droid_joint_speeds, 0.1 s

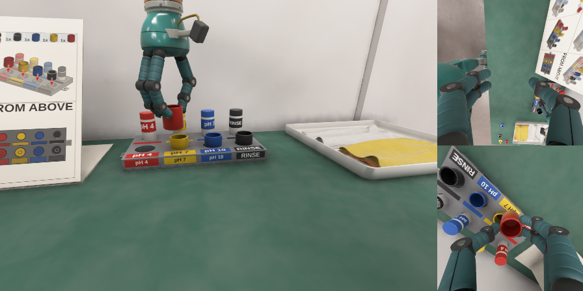R joints 110 31 -71 63 -90 94 101, 586 -16 933, 0 -1 -100, -71 70 -1, 30, tips 0 -24 145, 12 23 146, -12 23 146. L joints 129 87 -66 114 -55 110 64, 370 249 1152, 0 1 -100, 100 -1 0, 64, tips 0 41 145, 12 -40 147, -12 -40 147. Torso joints 424. Base. Head -12 20. Camera 193 -19 998, 92 -20 -34, -21 -98 0

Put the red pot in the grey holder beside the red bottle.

[0.00, -0.03, -0.01, -0.08, 0.00, 0.00, -0.04, 0.88, 0.000, 0.000, 0.000, 0.000, 0.000, 0.000, 0.000, 0.000, 0.000, -0.02, -0.01, -0.01, -0.03, -0.02, 0.00, -0.03, 0.49, 0.000, 0.000, 0.000, 0.000, 0.000, 0.000, 0.000, 0.000, 0.000, 0.000, -0.002, 0.106, 0.00, 0.00, 0.00]
